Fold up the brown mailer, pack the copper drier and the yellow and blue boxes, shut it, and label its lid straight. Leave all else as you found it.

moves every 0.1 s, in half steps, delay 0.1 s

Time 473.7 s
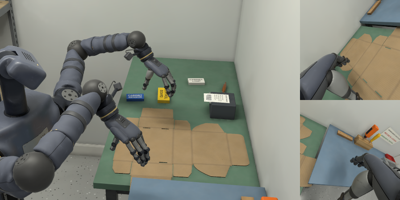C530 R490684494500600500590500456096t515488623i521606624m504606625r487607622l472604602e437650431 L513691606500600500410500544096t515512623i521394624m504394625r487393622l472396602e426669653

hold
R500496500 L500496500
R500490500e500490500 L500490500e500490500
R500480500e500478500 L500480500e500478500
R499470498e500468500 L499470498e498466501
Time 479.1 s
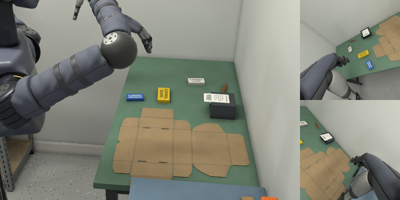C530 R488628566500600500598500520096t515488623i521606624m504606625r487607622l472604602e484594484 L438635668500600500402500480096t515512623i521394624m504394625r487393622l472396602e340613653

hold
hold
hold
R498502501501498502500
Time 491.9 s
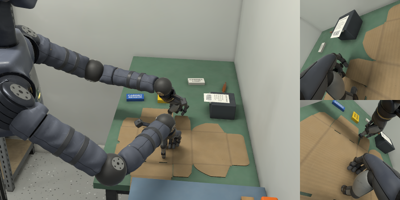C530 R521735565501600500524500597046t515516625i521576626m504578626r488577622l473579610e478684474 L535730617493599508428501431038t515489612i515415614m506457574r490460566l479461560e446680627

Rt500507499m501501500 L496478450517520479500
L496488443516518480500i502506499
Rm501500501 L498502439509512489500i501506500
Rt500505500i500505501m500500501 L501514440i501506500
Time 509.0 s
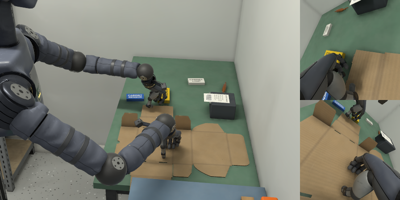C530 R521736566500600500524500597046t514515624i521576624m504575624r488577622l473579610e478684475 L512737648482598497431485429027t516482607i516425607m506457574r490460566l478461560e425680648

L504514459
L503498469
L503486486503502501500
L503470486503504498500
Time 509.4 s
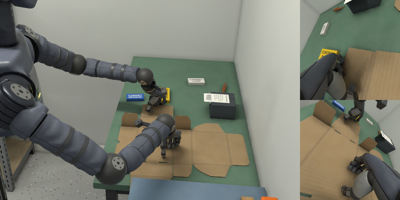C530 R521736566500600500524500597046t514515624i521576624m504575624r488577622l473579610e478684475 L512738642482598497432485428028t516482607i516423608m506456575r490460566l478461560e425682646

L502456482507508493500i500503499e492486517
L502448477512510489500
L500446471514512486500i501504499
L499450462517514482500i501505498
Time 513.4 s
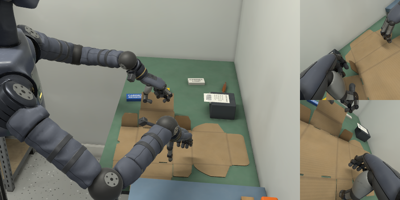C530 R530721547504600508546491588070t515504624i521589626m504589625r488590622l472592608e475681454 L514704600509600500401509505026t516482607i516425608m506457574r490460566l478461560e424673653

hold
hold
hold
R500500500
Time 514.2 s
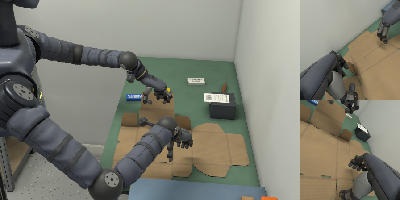C530 R530722546504600508546492588070t515504624i521589626m504589625r488590622l472592608e475680454 L513703599509600500401509507026t516482607i516425608m506457574r490460566l478461560e425673653

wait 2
Lt500500501i500499502
Lt501504507i500493509m500499510r500501504l501500501
Lt502513515i501482516m499492529r500501521l502503511
Lt501523516i502478515m498465547r497478548l500493536
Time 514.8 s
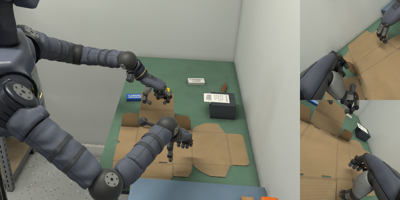C530 R530722546504600508546492588070t515504624i521589626m504589625r488590622l472592608e475680454 L513703599509600500401509507031t516484611i516420614m506457580r490460568l479461560e424673653

Lt498525509i504478507m498446540r497449552l494462547
Lt500518502i503488501m499451522r497436534l491435531
Lt498508499i503494499m500473505r500452509l493442508
Lt499503500m500485500r501479499l498468494
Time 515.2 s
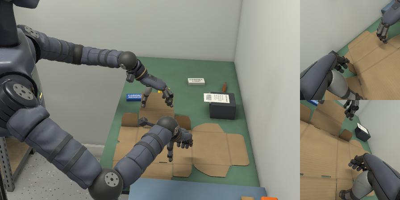C530 R530722546504600508546492588070t515504624i521589626m504589625r488590622l472592608e475680454 L513703599509600500401509507096t517511623i520395624m504404626r487407624l473415609e424673653

Lr501492498l500490495
Lm500494499l500497498
Ll500498499
Rt500498500i499503500m500495499r500499500
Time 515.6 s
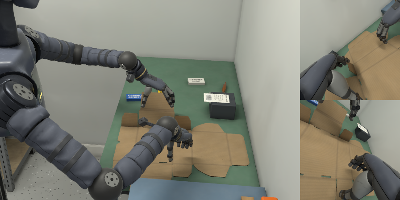C530 R530722546504600508546492588070t515504624i521589626m504589625r488590622l472592608e475680454 L513703599509600500401509507096t515512623i521394624m504394625r488394622l472399604e424673653

Rt500493500i497508500m500478491r500484497l501492502
Rt500488500i495513499m501459469r501459479l504468499
Rt500486499i495513498m502461455r502453455l507448478
Rm502478460r502469451l505456455
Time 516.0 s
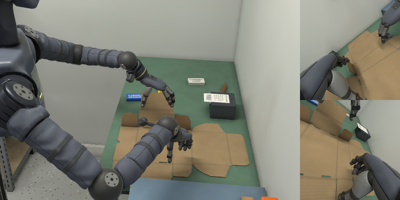C530 R530722546504600508546492588069t515495625i518600625m505556606r488560611l475571610e475680454 L513703599509600500401509507096t515512623i521394624m504394625r488394622l472396602e424673653

Rt500495499m501494478r501490465l502480454
Rm501499492l500498473
Rl500501493
Rl501500498
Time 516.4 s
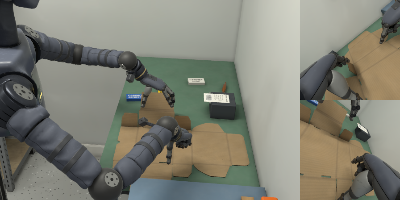C530 R530722546504600508546492588072t515488623i515605624m506544575r490540567l478538562e475680454 L513703599509600500401509507096t515512623i521394624m504394625r488394622l472396602e424673653

Rt500505501i500495501l501501498 Lt500495501i500502500m500502500r500501500l500501501
R504502495501502497500t500515502i500486502 L499512496499510503500t500486501i500510501m500510500r500510500l500507504
R511506488501504494500t500516499i500484498 L502526489501524504500t500485501i500513501m500512500r500511500l500508504
R515510483501504494500t500513496i500487494 L504536485502532506500t500487500i500514500m500512500r500511500l501508504
R517510482501504494500t500510490i500491489l500500499 L503538483502534506500t500488500i500513500m500512500r500511500l501509504
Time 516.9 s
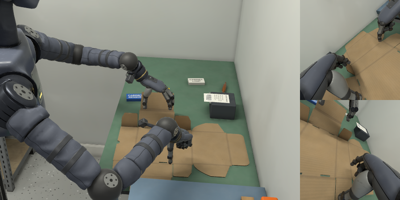C530 R531722545506600508547490588053t515500625i515592625m507543574r490540566l479539560e475681453 L513706598507600500401507515083t515500625i521403625m504402625r488402622l472401605e424673653

R517508482501506494500t500504494i500496493 L504538485502534506500t500487500i500513500m500512500r500511500l501507503
R514508481501506494500t500503494i500497494 L503538486502534506500t500487500i500513500m500512500r500511500l500510502
R515508483501506494500t500503498i500498500 L503540486502532506500t500495500i500505500m500512500r500511500l500512501
R515510483501506494500t500501498i500500499 L502548484502528506500t500498500i500505500m500505500r500510500l500511500
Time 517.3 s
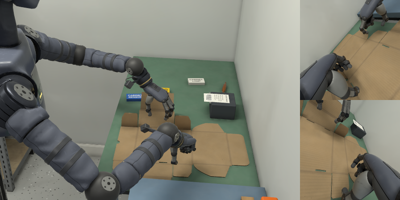C530 R534724541510599508550488586039t515509616i515583615m507543574r490540566l479539560e473682451 L514714595502600500408502540053t515485624i521420625m504417625r488415622l473411609e426673652

R515510483501504494500t500503499i500498500r500500499 L501566490501520504500t500498500i500503500m500505500r500505500l500503500
R517510482500504493500t500505499i500495498m500500498r500500498l500500498 L499586496t500496499m500500499r500503500l500503500
R517508482500506493500t500509499i500492498m500500497r500500497l501500497 L500574500t500501500i500501500m500501500l500499500
R515508483501506494500t500499498i500502499m500500501r500500501l500500501 L498546501t500496500i500502500m500501500l500502500
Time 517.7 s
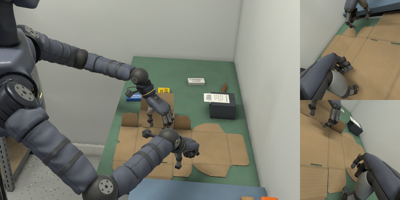C530 R538726538515598509553485584034t515513614i515580614m507543574r490540566l479539559e472682449 L514729593498600501415498553043t515482624i521425625m504424625r488423622l473420610e427677648

R510506486m500500502 L498528501t501487498i500508499m500505500
Rt500494499l500500502 L499524498t500499500i500501500m499500500
R500500500 L500524500i500498500m500500501
L497532502i500495501m500498501
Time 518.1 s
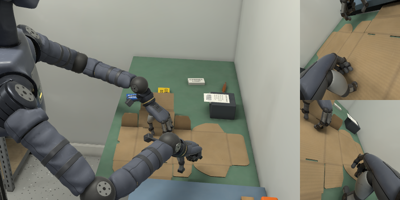C530 R540728535518598509554483582035t515512612i515582613m507543574r490540566l478539560e471683448 L514736592499600500415499553031t516474623i521430624m504427625r488424622l473422610e427680647

L495534503t499508501i500493501m500498501
L495534503502500503500t499509501m500497501
R504504502500500500500 Lt499510502i500492502
Lt499511502i501491502m500496501
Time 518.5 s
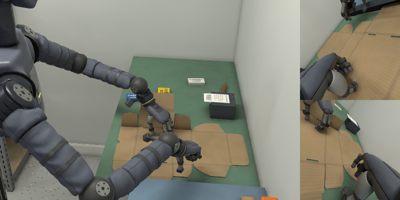C530 R540727535518598509554483582037t515511613i515582613m507543575r490540566l478539560e471683448 L514736592501600500415500553032t516476623i521430624m504427625r488424622l473422610e427680646

Lt498511502i501490502
R505520504 Lt498512502i501488502m500496502
R506544506 Lt498513502i501487502
R505548504 Lt498514502i501487502
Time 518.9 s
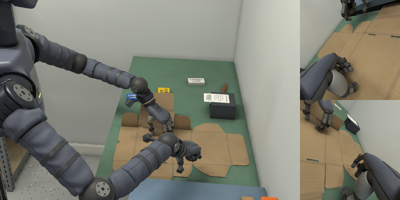C530 R540728535518598509554482582037t515511613i515582613m507543575r490540566l478539560e470683448 L515736592501600500415500553033t516476623i521430625m504426625r488424622l473422610e427680646

R504536502 Lt498515502i501486501m500496501
R505526504 Lt498516502
R503524505 Lt498516501i500487500
R504518507 Lt498517501i500493500
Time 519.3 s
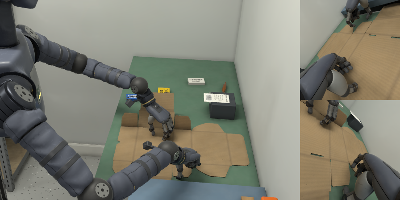C530 R540736535518598509554482582037t515511613i515582613m507543575r490540566l478539560e469686450 L515736592501600500415501553040t515478624i522422626m504424626r488424622l473422610e427680646

R503510512 Lt498515501i499495500l500499500
R503508515 Lt500501500i499501500m500501500l500501500
R504508517 L491536511t501493498i499506499m500503499
R504500514 Lt501486497i500510499m500505499
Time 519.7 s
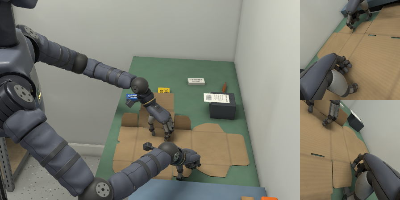C530 R540738537518598509554482582037t514511612i515582613m507543575r490540566l478539560e469687452 L515736591500600501415500553043t515478624i521416626m504424626r488424622l472422610e427680646

R503488508 L492536510t502482496i499513499m500507499
R505470511t502502500
R505452518 L494534506t501488497
R506444530t503504499 L491534508t499517503i500509501m500494501
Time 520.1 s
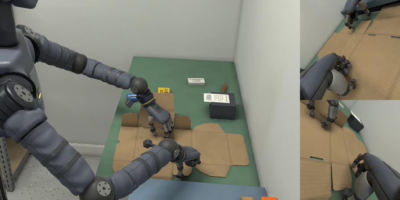C530 R540735538518598508554483582039t513509613i515582613m507543575r490540566l478539560e470686452 L515736592502600499415502553025t516464621i521418625m504430624r488424622l472423610e427681646

R504448543 Li500509501m500492501
R504458553 Li501509500m500492501
R506470559t503504499e523490538 Lt499514503i501509500m500497501
R508482562 Lt499515502m500501500
